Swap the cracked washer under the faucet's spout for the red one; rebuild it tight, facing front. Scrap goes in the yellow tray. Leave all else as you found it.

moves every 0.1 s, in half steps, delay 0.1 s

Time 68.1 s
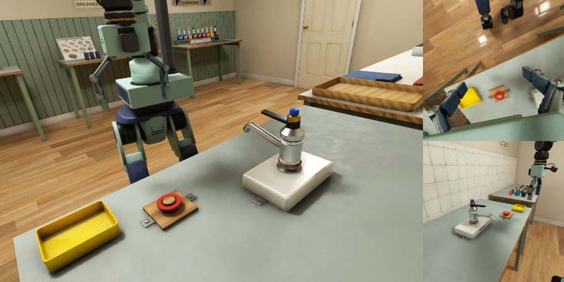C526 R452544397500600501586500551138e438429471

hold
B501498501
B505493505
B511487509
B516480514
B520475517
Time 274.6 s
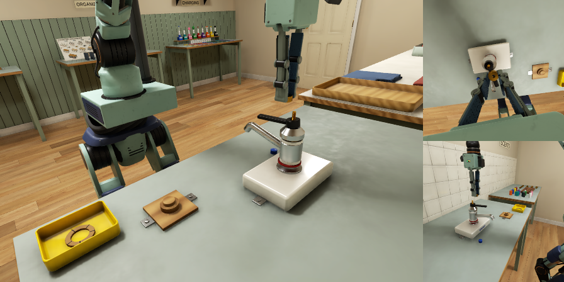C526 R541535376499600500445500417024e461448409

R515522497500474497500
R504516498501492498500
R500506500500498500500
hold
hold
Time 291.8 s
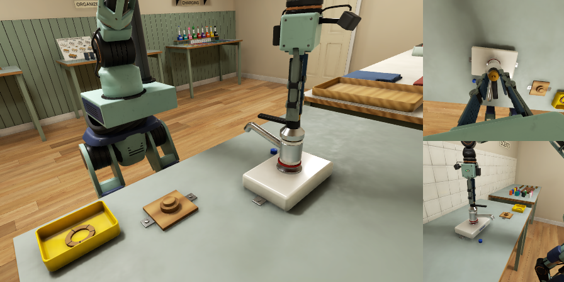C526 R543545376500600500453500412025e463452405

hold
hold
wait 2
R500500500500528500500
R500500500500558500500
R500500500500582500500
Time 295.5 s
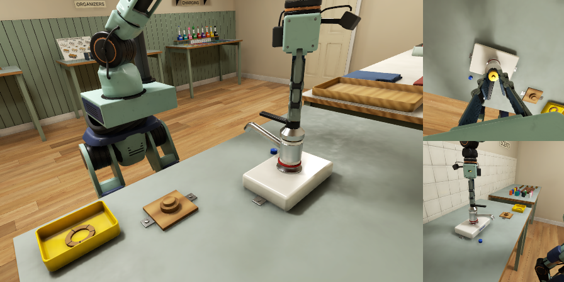C526 R543546376500600500458500409024e486453439

hold
hold
hold
hold
hold
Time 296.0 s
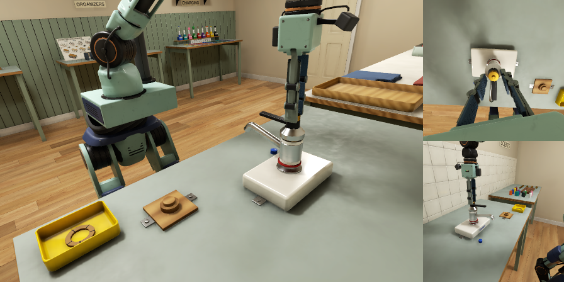C526 R543546376500600500448500415040e486453440

R500500500500474500500
R500500500500444500500
R498500499500418500500
R498500499500400500500
R500500500500392500500
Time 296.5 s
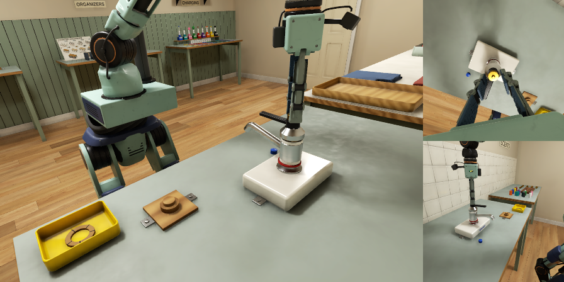C526 R542546376500600500504500400040e483451436

R500500500500390500500
R500498500497390500500
R500498500497392500500
R500500500500392500500
R501500498500392500500
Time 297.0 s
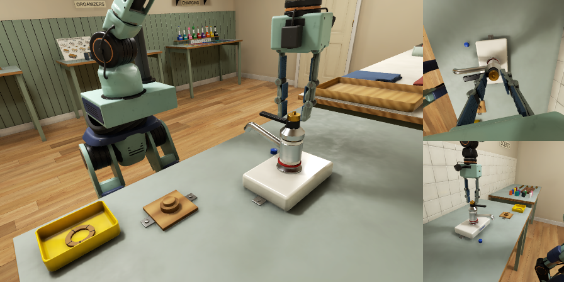C526 R542546376500600500588500453040e479449431

R501500498500392500500
R500500500500392500500e491498485
R500500500499390502500
R500500500499390502500
R500500500500392500500
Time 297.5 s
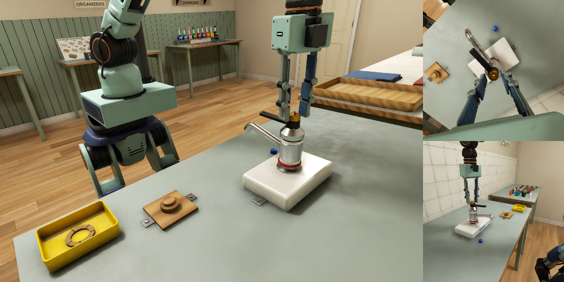C526 R543546376500600500585500553040e476448426

R500500500500392500500
R500500500500390500500
R500500500500392500500
R498502499499390502500
R499502502499390502500
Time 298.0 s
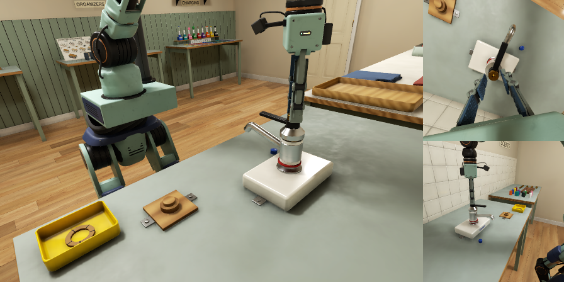C526 R543546376500600500497500600040e472448420

R499500502500390500500
R500500500500390500500
R500500500500390500500
R500500500500392500500
R500500500500390500500
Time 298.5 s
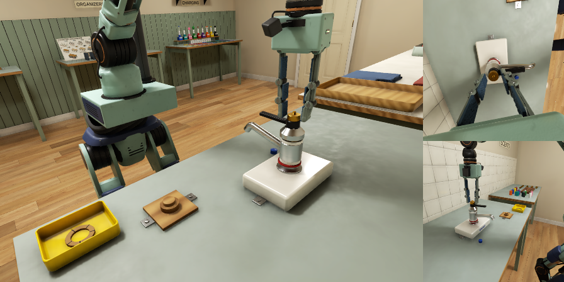C526 R543546376500600500412500548040e468449414

R500500500500390500500
R500500500498392499500
R499502502500390500500
R499502502500390500500
R500500500500394500500
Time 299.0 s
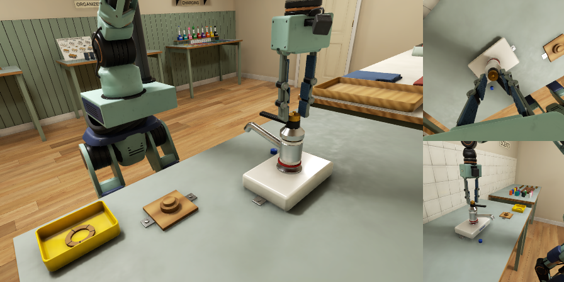C526 R543546376500600500415500447040e464451408

R500498500500410500500
R500500500500432500500
R500502500500462500500
hold
hold
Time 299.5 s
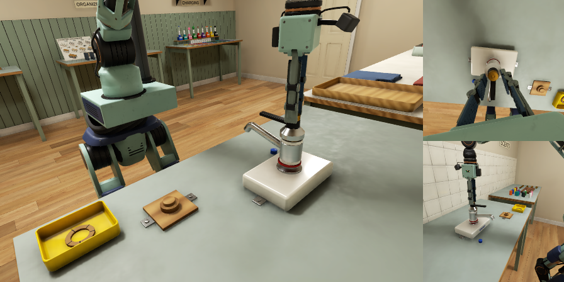C526 R542546376500600500453500412040e463452405

R502500501500500500476
hold
R500500500
hold
hold
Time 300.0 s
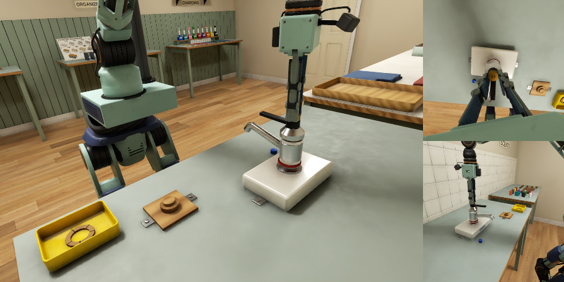C526 R543546376500600500453500412025e463452405

hold
hold
hold
R500500500500526500500
R500500500500554500500
R500500500500578500500
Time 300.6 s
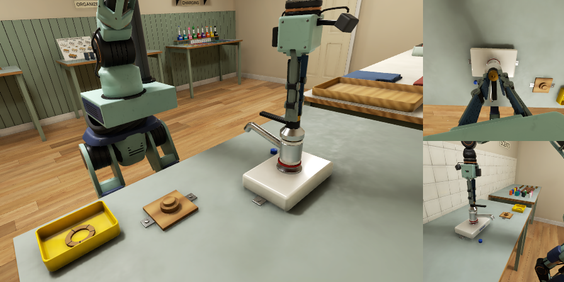C526 R543546376500600500436500423024e463451406

R500500500500594500500
R500500500500602500500
R498500499500604500500
R500500497500604500500
R500500497500602500500
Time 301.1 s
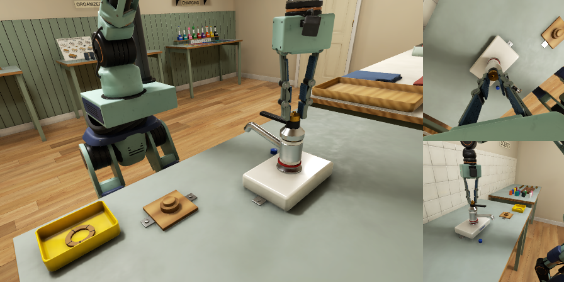C526 R543546376500600500400500507024e467450412

R500500497500604500500
R498500499500604500500
R498500499500604500500
R498500499500606500500
R498500499500602500500
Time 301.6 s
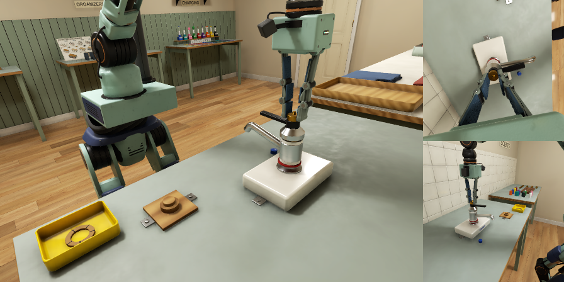C526 R543546376500600500451500587024e470448417

R498500499500604500500
R498500499500604500500
R498500499500604500500
R498500499500604500500
R498500499501604498500
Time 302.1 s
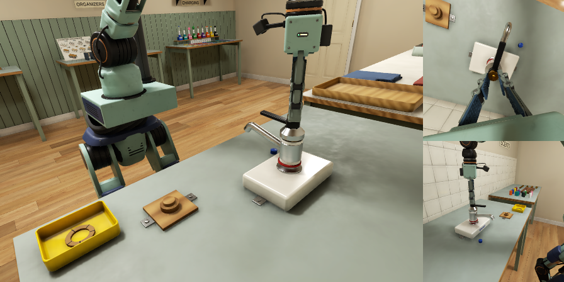C526 R543546376500600500546500589024e473448423

R498500499501604498500
R498500499501602498500e517502523
R500500500501604498500
R499500502500604500500
R499500502500602500500
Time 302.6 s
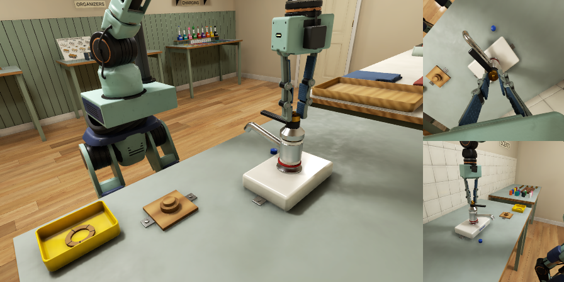C526 R543546376500600500600500509024e477449429

R499500502501602498500
R499502502501606498500
R499502502501604498500
R499502502500602500500
R499502502502604501500
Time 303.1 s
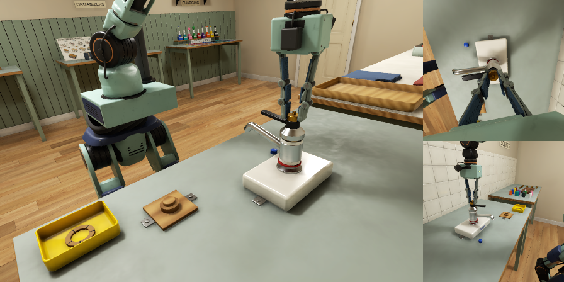C526 R542546376500600500563500422024e481450434

R499502502503604500500
R499502502503604500500
R499502502502604501500
R499502502502602501500
R497502500502588501500
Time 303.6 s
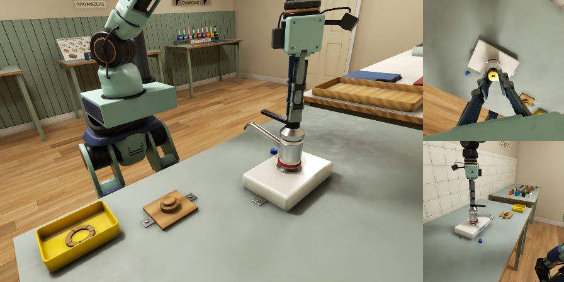C526 R542546376500600500470500405024e485452439

R497502500502566501500
R500502500500538500500
hold
R501502498500504500500
hold
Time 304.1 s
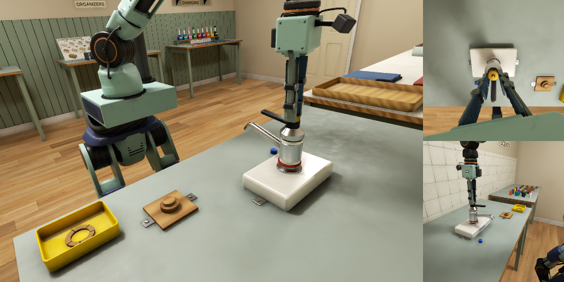C526 R542546376500600500443500418026e486453440

R500502497500502500513
hold
hold
hold
hold
hold
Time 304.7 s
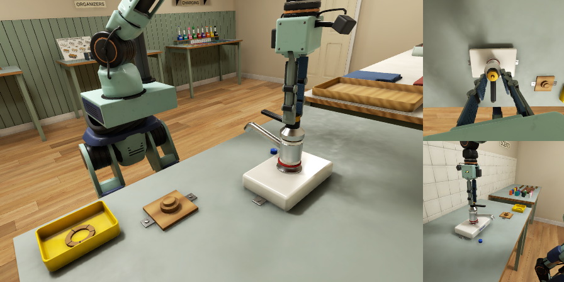C526 R542547376500600500442500418039e486453440

R502472501
R501446506500496500500
R500440520500468500500
R499448537500436500495
R500470553500414500500
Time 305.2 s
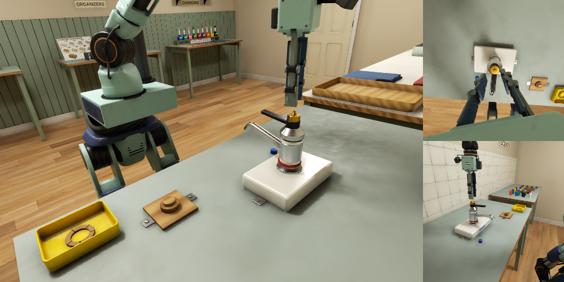C526 R542535380500600500464500407037e481448442

R499492560500400500500
R502504562499394502500
R502508560499394502500
R501514558500396500500
R499522554500396500500
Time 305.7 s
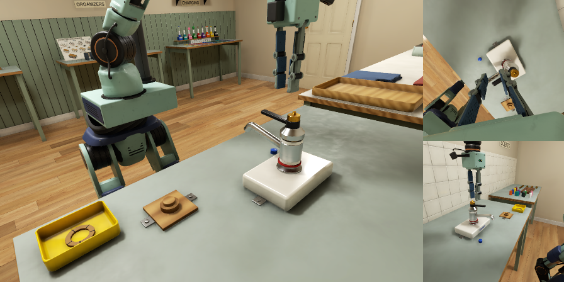C526 R542536397500600500558500418034e473441446

R501530551500394500500
R501538548500396500500e494494505
R501554544500394500500
R502568540500396500500
R499588527500402500500
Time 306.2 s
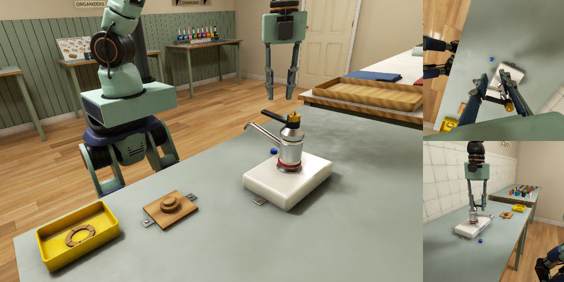C526 R542548409500600500600500504034e472440446

R499600517500412500500
R501598508500428500500
R502590501500444500500
R498570499500462500500
R500542500498482499500
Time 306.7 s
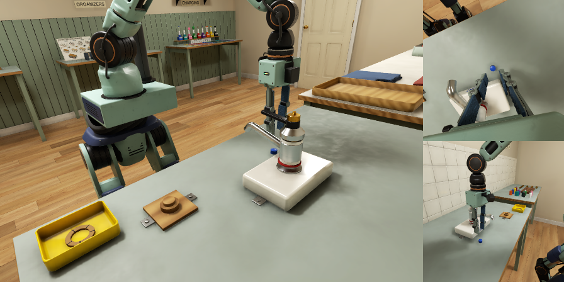C526 R542573412499600500578500562034e480447439

R500520500500492497500
hold
hold
R500500500
R500504500
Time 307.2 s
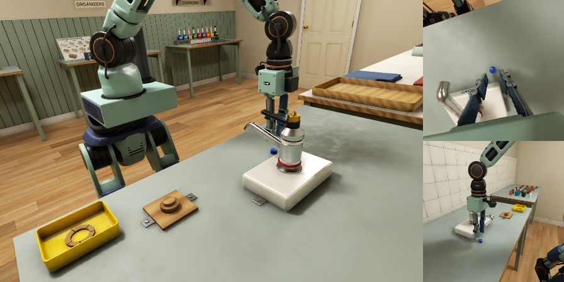C526 R542576412501600500576500565034e481448439

R498518499
R497532500
R497540500
R500538500
R500532500
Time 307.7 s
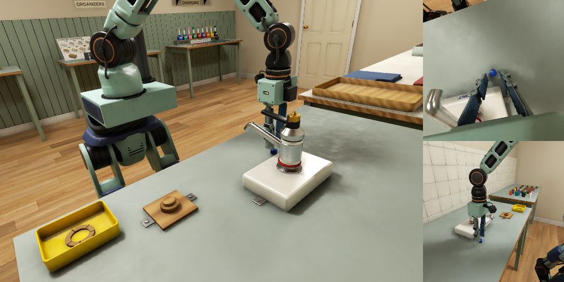C526 R542584412500600500576500565034e484452437

R501524498
R498514499
R500504500
hold
R500498500499500502466
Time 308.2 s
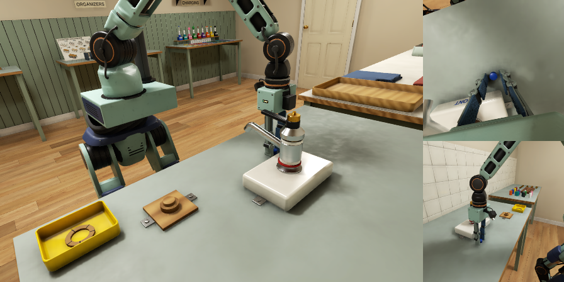C526 R542587412500600500576499565034e486453436

hold
R500500500500500500500
hold
hold
hold
